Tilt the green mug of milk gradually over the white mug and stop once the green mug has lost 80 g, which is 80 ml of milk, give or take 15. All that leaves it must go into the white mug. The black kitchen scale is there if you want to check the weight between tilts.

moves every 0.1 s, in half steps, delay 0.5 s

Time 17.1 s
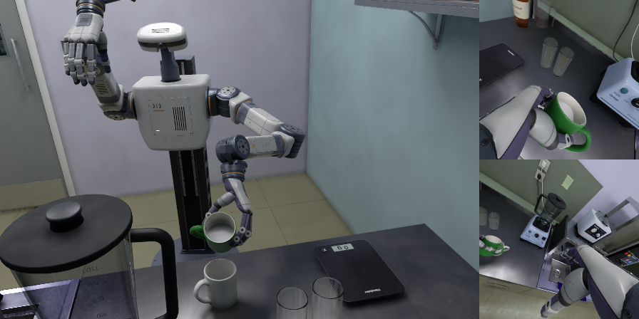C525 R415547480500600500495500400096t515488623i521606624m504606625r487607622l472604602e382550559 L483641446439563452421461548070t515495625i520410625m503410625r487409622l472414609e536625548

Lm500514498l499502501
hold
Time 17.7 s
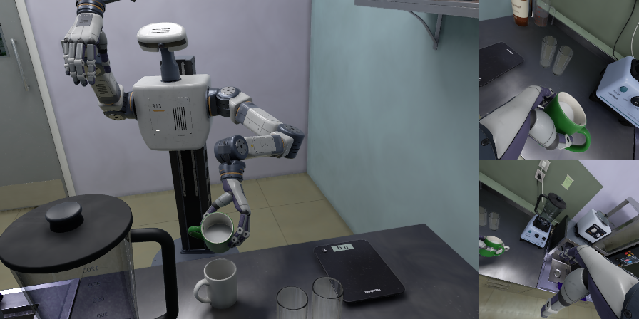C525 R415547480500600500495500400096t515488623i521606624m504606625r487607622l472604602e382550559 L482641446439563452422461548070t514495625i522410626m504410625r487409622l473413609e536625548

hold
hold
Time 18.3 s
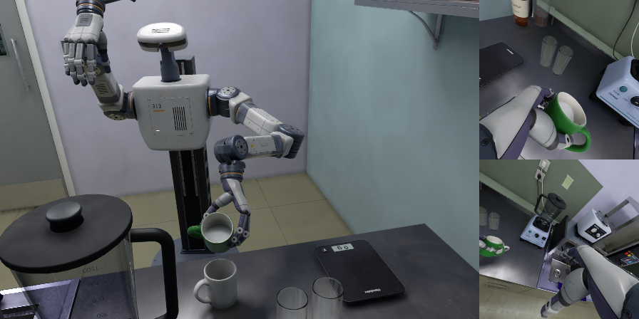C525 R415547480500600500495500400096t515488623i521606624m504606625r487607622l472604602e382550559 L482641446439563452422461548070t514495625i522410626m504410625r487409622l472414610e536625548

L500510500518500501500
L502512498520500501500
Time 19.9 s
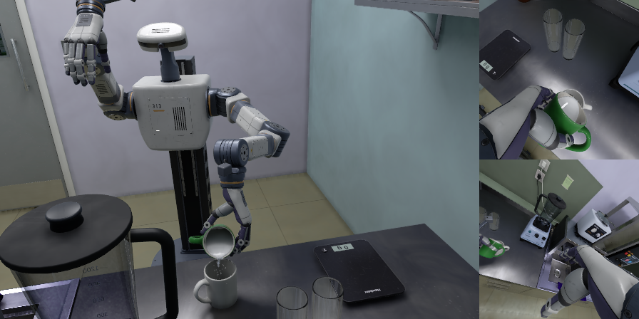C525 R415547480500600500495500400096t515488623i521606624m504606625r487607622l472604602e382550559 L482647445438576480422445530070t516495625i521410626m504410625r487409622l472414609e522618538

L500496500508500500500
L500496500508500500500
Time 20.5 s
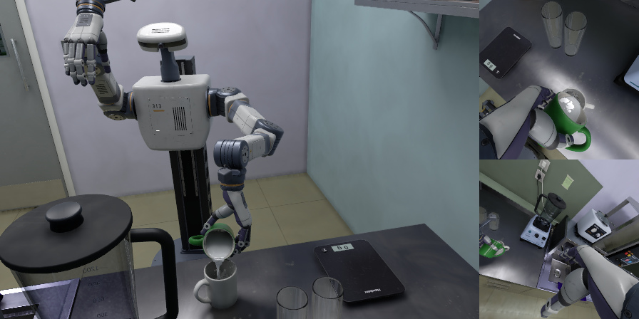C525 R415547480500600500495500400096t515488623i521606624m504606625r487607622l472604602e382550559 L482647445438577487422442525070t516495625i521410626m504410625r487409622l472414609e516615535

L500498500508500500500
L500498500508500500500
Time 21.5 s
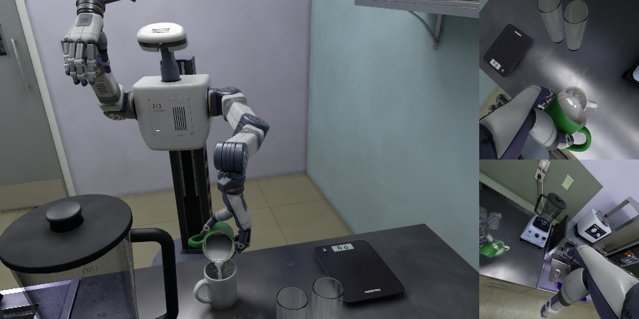C525 R415547480500600500495500400096t515488623i521606624m504606625r487607622l472604602e382550559 L482647444438578497423439517070t516495625i521410626m504410625r487409622l472414609e505609532

L498492510466500500500
L498486508466500500500
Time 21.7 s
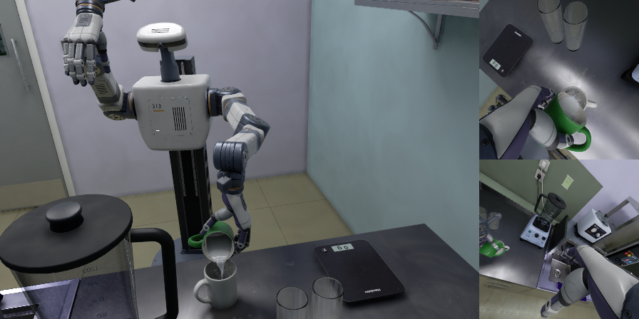C525 R415547480500600500495500400096t515488623i521606624m504606625r487607622l472604602e382550559 L482647444438578493422441520070t516495625i521410626m504410625r487409622l472414609e510612533

L500484508466500500500
L506478508466500500500
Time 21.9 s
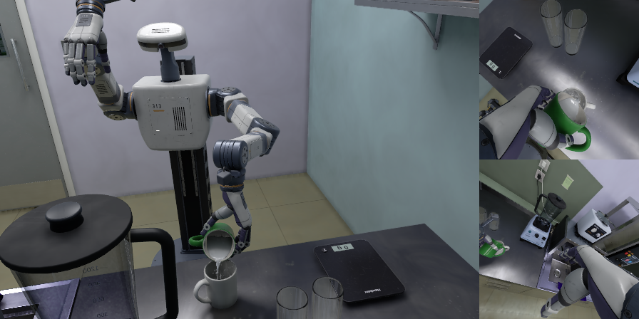C525 R416547480500600500495500400096t515488623i521606624m504606625r487607622l472604602e382550559 L483647445439577484422443526070t516495625i521410626m504410625r487409622l472414609e518616536

L514472507464498498500
L536466506464494498500
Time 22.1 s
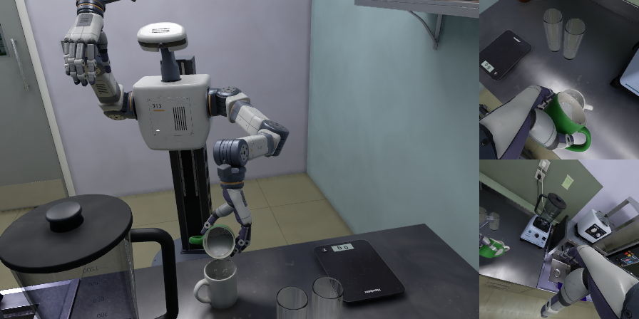C525 R415547480500600500495500400096t515488623i521606624m504606625r487607622l472604602e382550559 L482647445439575475422447533070t515495625i521410626m504410625r487409622l472414609e525619540

L560468507464492496500
L588474508468490496500e565502555
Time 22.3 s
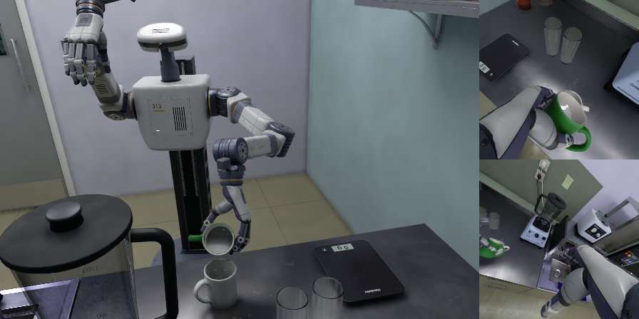C525 R415547480500600500495500400096t515488623i521606624m504606625r487607622l472604602e382550559 L482645446439572467421452539070t515495625i521410626m504410625r487409622l472414609e530621543

L605484509472490495500
L615492508474490497500
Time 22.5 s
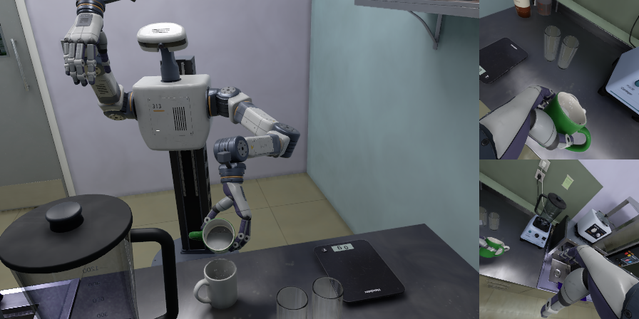C525 R415547480500600500495500400096t515488623i521606624m504606625r487607622l472604602e382550559 L484643446440568458421457544070t515495625i521410626m504410625r487409622l472414609e534623546

L614496506476492497500
L616500506478492497500
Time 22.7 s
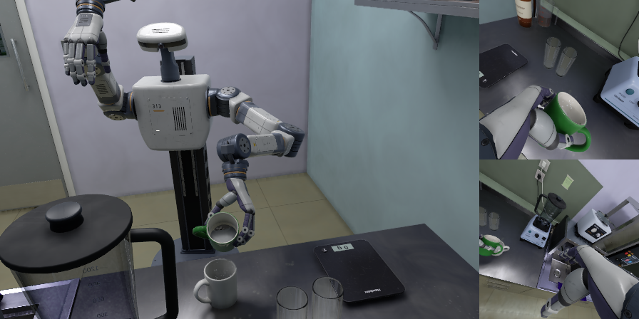C525 R415547480500600500495500400096t515488623i521606624m504606625r487607622l472604602e382550559 L489640446442563448419464547070t515495625i521410626m504410625r487409622l472414609e539624550

L616504506480492495500e545498562
L614510506480492495500e539496556
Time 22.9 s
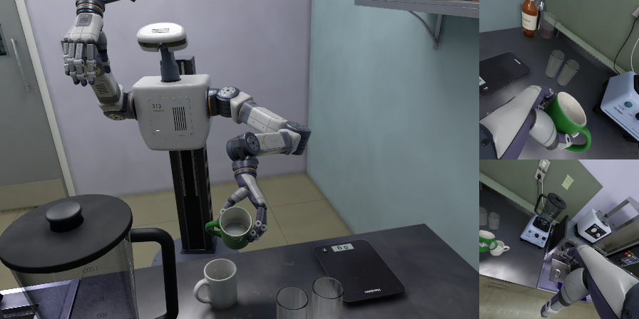C525 R415547480500600500495500400096t515488623i521606624m504606625r487607622l472604602e382550559 L499638446445558440417470547070t515495625i521410626m504410625r487409622l472414609e546624556

L614512506480492497500e533496550
L614518506480492497500e529500551
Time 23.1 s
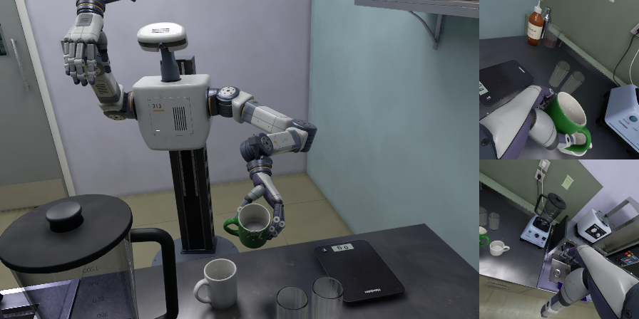C525 R415547480500600500495500400096t515488623i521606624m504606625r487607622l472604602e382550559 L510638447447553434415475547070t515495625i521410626m504410625r487409622l472414609e551625562

L614524506480492497500
L610532507480492497500
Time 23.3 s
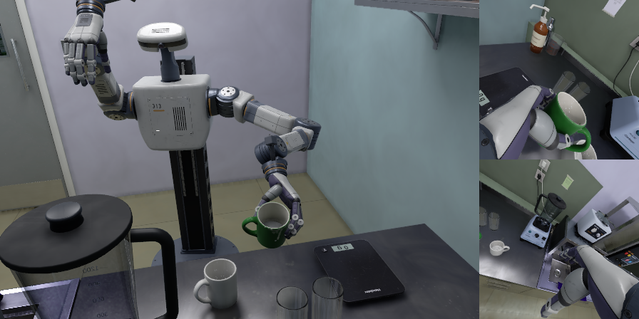C525 R415547480500600500495500400096t515488623i521606624m504606625r487607622l472604602e382550559 L522638447450549429414480547070t515495625i521410626m504410625r487409622l472414609e556626568

L608536507480492497500
L602548505478492497500
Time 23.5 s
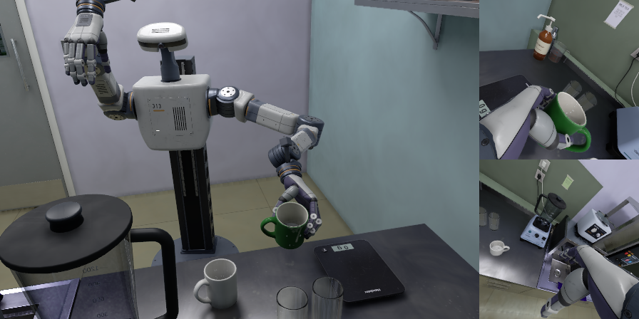C525 R415547480500600500495500400096t515488623i521606624m504606625r487607622l472604602e382550559 L533639447452545424413484546070t515495625i521410626m504410625r487409622l472414609e559625573

L596558505478492497500
L576572504484492497500
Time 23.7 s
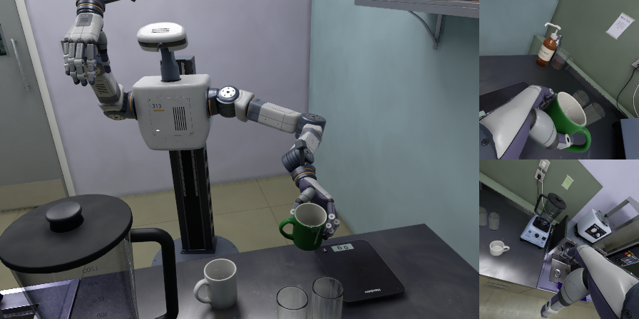C525 R415547480500600500495500400096t515488623i521606624m504606625r487607622l472604602e382550559 L544641448455540420411488544070t515495625i521410626m504410625r487409622l472414609e561626578

L558578503488494499500
L532570502
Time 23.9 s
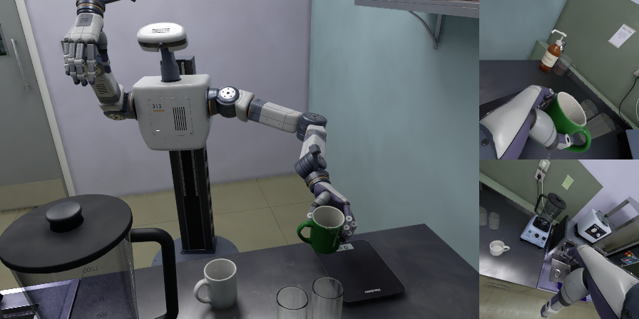C525 R416547480500600500495500400096t515488623i521606624m504606625r487607622l472604602e382550559 L555645448457535417410492543070t515495625i521410626m504410625r487409622l472414609e562627581

L516552503
L504526502
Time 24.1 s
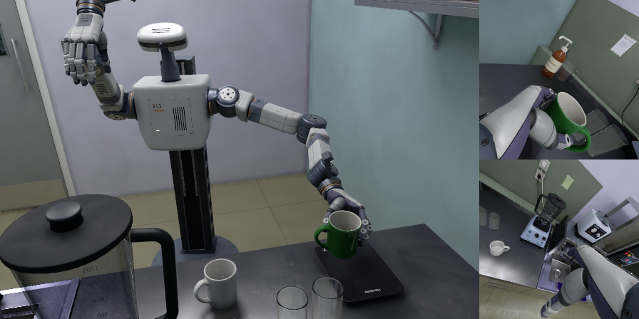C525 R416547480500600500495500400096t515488623i521606624m504606625r487607622l472604602e382550559 L565650448459529413409496541070t515495625i521410626m504410625r487409622l472414609e562631582

L500512500
L498502500
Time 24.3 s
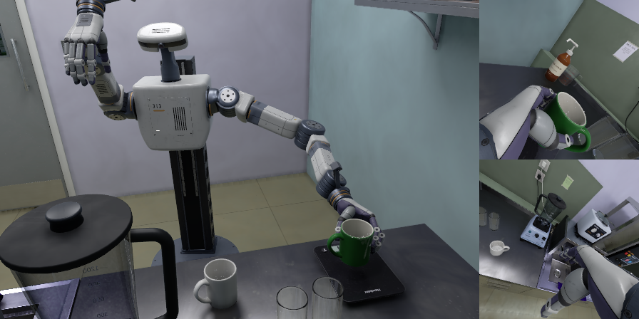C525 R416547480500600500495500400096t515488623i521606624m504606625r487607622l472604602e382550559 L571658448461525411408499540070t515495625i521410626m504410625r487409622l472414609e560638582

L498500500500498500500
hold
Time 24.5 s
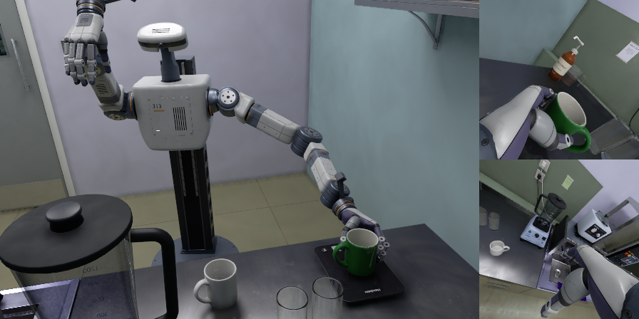C525 R416547480500600500495500400096t515488623i521606624m504606625r487607622l472604602e382550559 L573664448461524411408499539070t514495625i521410626m504410625r487409622l472414609e557643582

hold
Lm501513499r501506500l499500500
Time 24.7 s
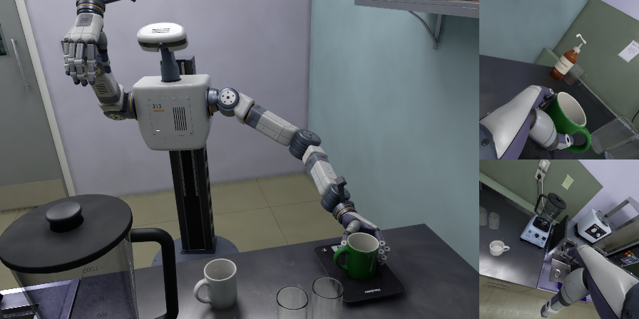C525 R416547480500600500495500400096t515488623i521606624m504606625r487607622l472604602e382550559 L573665448462524411408499539070t514495625i521410626m504410625r487409622l472414609e556644581

hold
hold
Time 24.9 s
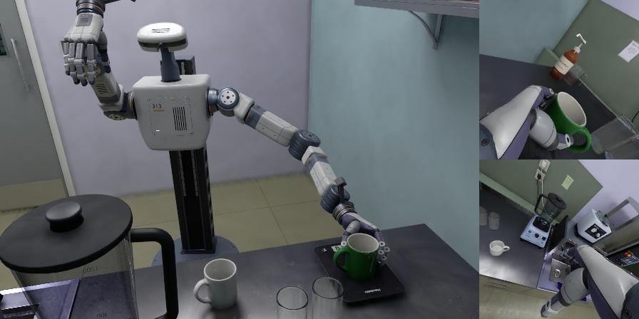C525 R415547480500600500495500400096t515488623i521606624m504606625r487607622l472604602e382550559 L573665448462524411408499539070t514495625i521410626m504410625r487409622l472414609e556645581

L500500500
hold
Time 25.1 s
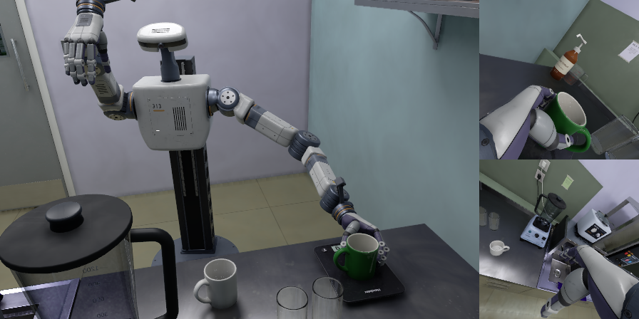C525 R415547480500600500495500400096t515488623i521606624m504606625r487607622l472604602e382550559 L573665448462524411408499539070t514495625i521410626m504410625r487409622l472414609e556645581

hold
L500502500t501478499i500512500m500507500r500503500
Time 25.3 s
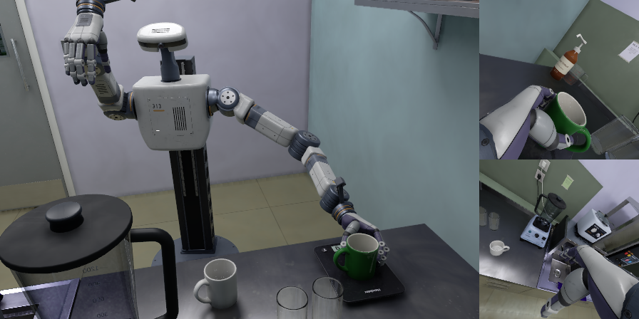C525 R415547480500600500495500400096t515488623i521606624m504606625r487607622l472604602e382550559 L573665448462524411408499538070t514495625i521410626m504410625r488409622l472414609e556645581

Lt499500500i500501500m500501500r499500500
Lt500502500i500498500m500498500r500498500l500498500
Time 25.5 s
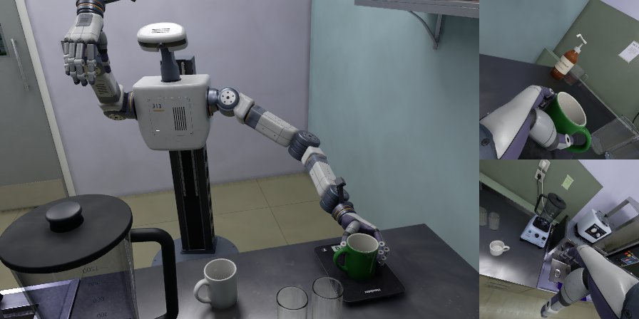C525 R415547480500600500495500400096t515488623i521606624m504606625r487607622l472604602e382550559 L573665448462524411408499539070t514495625i521410626m504410625r488409622l472414609e556645581

Lt500503500i500496500m500496500r500496500
Lt500510499i500490500m500489500r501490500l501490497
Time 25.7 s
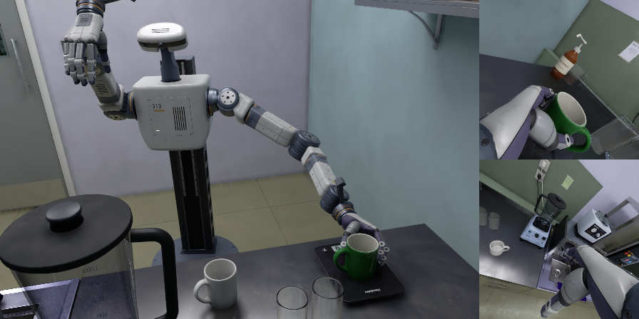C525 R415547480500600500495500400096t515488623i521606624m504606625r487607622l472604602e382550559 L573665448462524411408499539070t514495625i521410626m504410625r488409622l471414609e556645581

Lt501517497i500487499m500485500r500486500l501487495
Lt501513498l501488495
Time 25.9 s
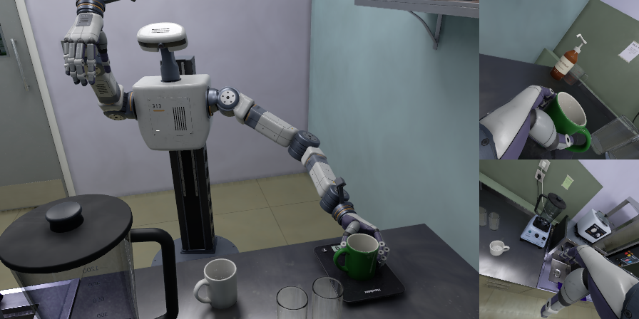C525 R415547480500600500495500400096t515488623i521606624m504606625r487607622l472604602e382550559 L573665448462524411408499538072t514497625i521410626m504410625r488409622l471414609e556645581

Lt501506499i500495499m500495500l500491495
hold
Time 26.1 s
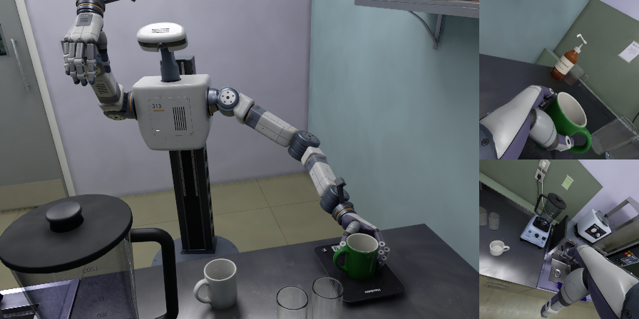C525 R415547480500600500495500400096t515488623i521606624m504606625r487607622l472604602e382550559 L573666448462524411408499539076t514499624i521408626m504408625r487407622l471412609e556645581

Lt500498501
hold
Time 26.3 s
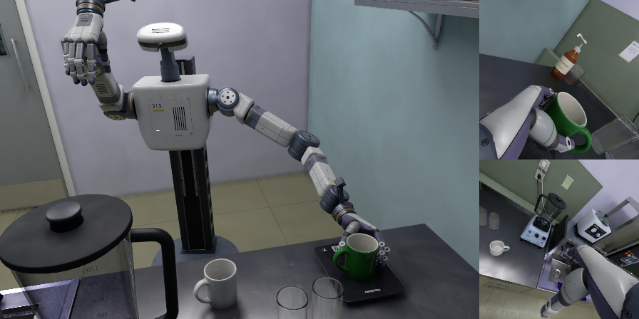C525 R415547480500600500495500400096t515488623i521606624m504606625r487607622l472604602e382550559 L573666448462524411408499539093t514507624i521399625m504399626r488399622l472404607e556645581

hold
hold
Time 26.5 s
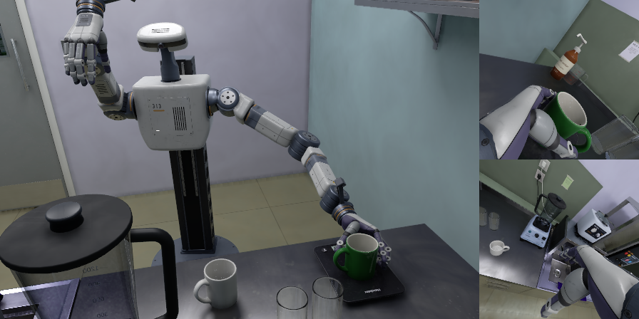C525 R415547480500600500495500400096t515488623i521606624m504606625r487607622l472604602e382550559 L573666448462524411408499539096t515514622i521395624m504394626r488394622l473399604e556645581

hold
hold
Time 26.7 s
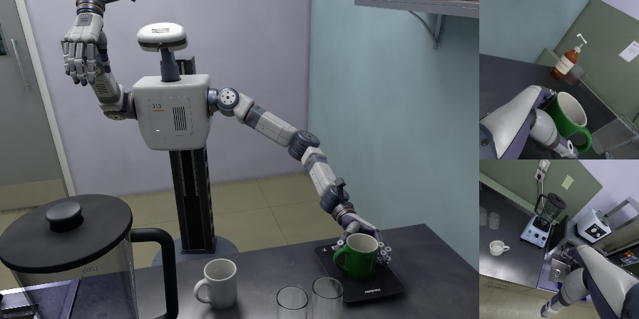C525 R415547480500600500495500400096t515488623i521606624m504606625r487607622l472604602e382550559 L573666448462524411408499539096t515513623i521395624m504394626r488393622l473398604e556645581

hold
L500502504
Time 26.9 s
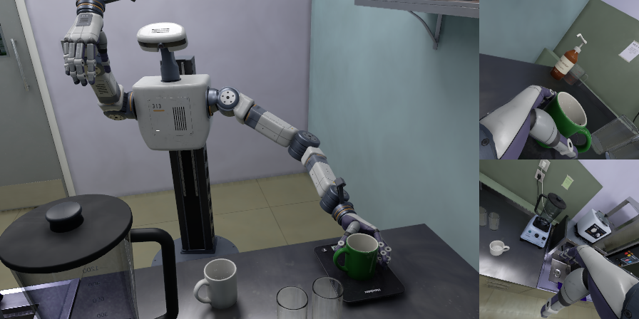C525 R415547480500600500495500400096t515488623i521606624m504606625r487607622l472604602e382550559 L573666448462524411408499539096t515512623i521395624m504394626r488393622l473398604e556645581

L504500510
L511498523
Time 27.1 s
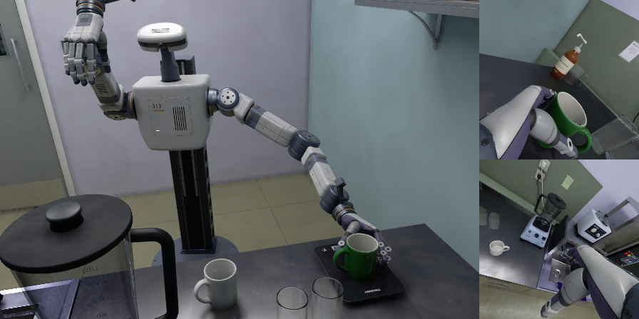C525 R415547480500600500495500400096t515488623i521606624m504606625r487607622l472604602e382550559 L573666448462524411408499539096t515512623i521395624m504394626r488393622l473398604e556645581

L518494539
L523484557
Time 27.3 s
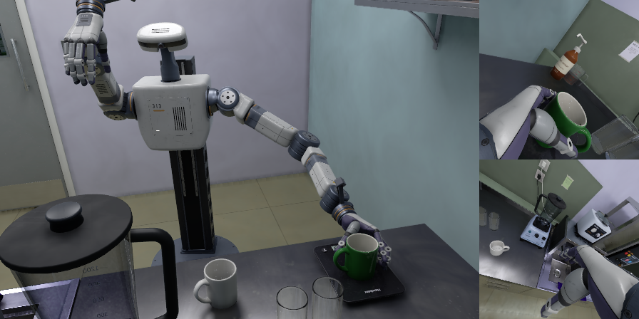C525 R415547480500600500495500400096t515488623i521606624m504606625r487607622l472604602e382550559 L573666448462524411408499539096t515512623i521395624m504394626r488393622l473398604e556645581

L527470569e533480568
L529458569e535468568
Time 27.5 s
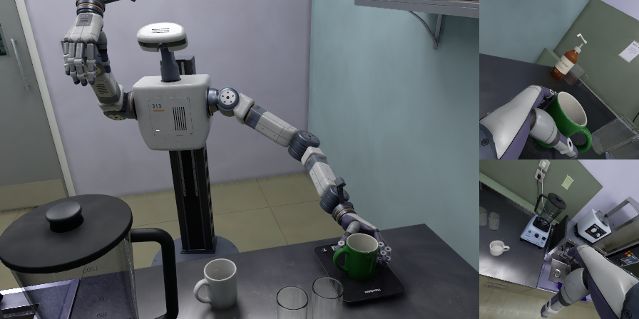C525 R415547480500600500495500400096t515488623i521606624m504606625r487607622l472604602e382550559 L573666449462524411408499539096t515512623i521395624m504394626r488393622l473398604e556645582

L525452561e531462563
L518454543
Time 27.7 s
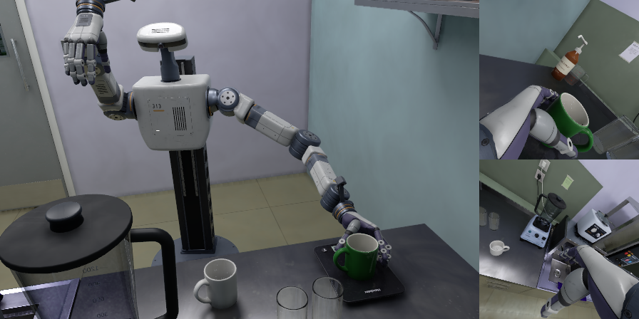C525 R415547480500600500495500400096t515488623i521606624m504606625r487607622l472604602e382550559 L575665453463524411408499538096t515512623i521395624m504394626r488393622l473398604e558645585

L511464527
L505480514
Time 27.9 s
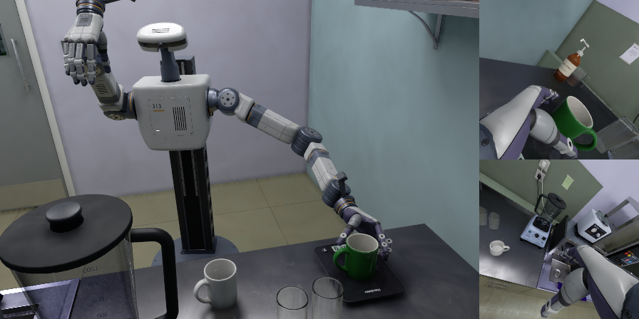C525 R415547480500600500495500400096t515488623i521606624m504606625r487607622l472604602e382550559 L578663459463524411408499538096t515512623i521395624m504394626r488393622l473398604e561643592

L502492506
hold
